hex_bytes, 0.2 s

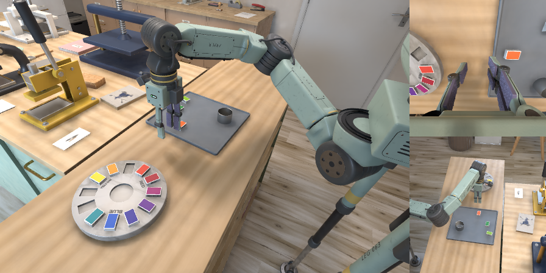R -85 397 504, 0 100 0, 51 0 86, 44. Base. Camera 466, 4 64 76, 100 -5 0

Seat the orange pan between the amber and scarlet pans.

859A0A805813800830A2F800800800
